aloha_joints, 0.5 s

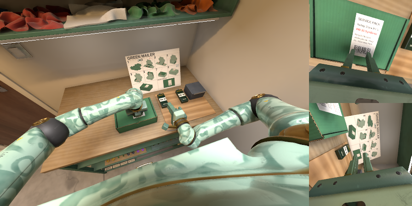R joints 47 51 -110 124 -15 -103 53, 392 -203 1031, 98 2 -21, 21 2 98, 16. L joints 60 7 -87 82 78 -98 109, 436 -20 960, 21 0 -98, 2 -100 1, 34. Torso joints 487. Base. Camera 96 -22 1515, 57 -18 -80, -30 -95 0
[1.056, 0.121, -1.523, 1.435, 1.355, -1.718, 1.896, 0.31, 0.816, 0.886, -1.915, 2.164, -0.270, -1.803, 0.925, 0.15, 0.487, 0.000, 0.000, 0.000]

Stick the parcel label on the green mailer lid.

[1.054, 0.122, -1.522, 1.441, 1.359, -1.725, 1.902, 0.31, 0.815, 0.885, -1.914, 2.163, -0.269, -1.806, 0.925, 0.15, 0.486, 0.000, 0.000, 0.000]
